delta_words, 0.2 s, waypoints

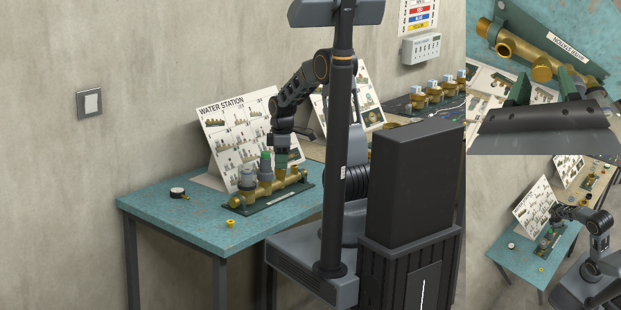R 156 776 2039, 0 100 0, -4 0 -100, 49. Camera 885, 0 35 94, 100 0 0

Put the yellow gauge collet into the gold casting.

R up 19 near 35 ccw 1 close 7
